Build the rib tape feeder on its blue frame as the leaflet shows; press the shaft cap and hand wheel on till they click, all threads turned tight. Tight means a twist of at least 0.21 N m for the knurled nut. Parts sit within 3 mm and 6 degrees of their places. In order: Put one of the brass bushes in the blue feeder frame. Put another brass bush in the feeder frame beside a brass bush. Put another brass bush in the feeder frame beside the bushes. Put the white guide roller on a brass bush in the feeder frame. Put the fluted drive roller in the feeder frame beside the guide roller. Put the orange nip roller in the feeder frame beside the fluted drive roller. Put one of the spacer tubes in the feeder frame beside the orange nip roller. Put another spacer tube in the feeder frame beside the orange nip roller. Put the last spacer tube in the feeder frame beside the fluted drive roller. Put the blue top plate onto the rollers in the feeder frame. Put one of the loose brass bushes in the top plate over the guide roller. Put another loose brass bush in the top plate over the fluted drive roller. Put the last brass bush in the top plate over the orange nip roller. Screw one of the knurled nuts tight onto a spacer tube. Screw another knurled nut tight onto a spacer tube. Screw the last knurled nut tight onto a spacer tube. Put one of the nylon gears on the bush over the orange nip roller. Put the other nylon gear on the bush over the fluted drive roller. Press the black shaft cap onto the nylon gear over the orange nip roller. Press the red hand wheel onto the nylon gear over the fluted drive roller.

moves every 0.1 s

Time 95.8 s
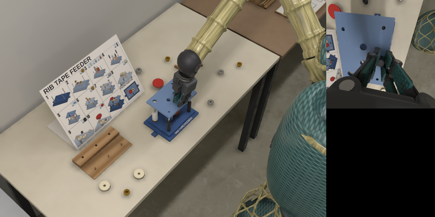C551 R514829524492599508563512423013e596717593

R500502499
R499503499501500499500
R500503500
R500504500
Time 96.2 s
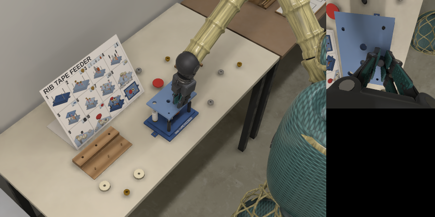C551 R514831524494599509563511423013e594718592

R501504500
R501503499
R500503499500500501500e498505503
R500504499e498505503
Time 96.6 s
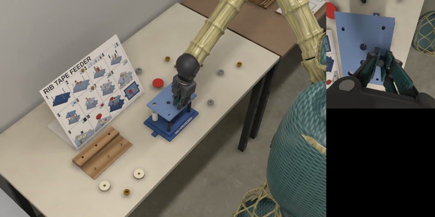C551 R514834524493599509563511423013e593719593

R500504500e498502500
R500503500e498501499
R500503499e498500499
R501504500e498500498
